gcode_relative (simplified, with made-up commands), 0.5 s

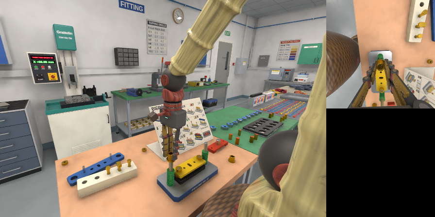R 362 71 170, 0 -1 -100, 99 14 0, 24. Base. Camera -44 337 496, 83 -47 -29, -49 -87 1

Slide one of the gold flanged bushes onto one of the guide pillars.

G91 G1 X-0.4 Y-0.1 Z-33.1 A0.3 B-0.1 C0.0 S1.3
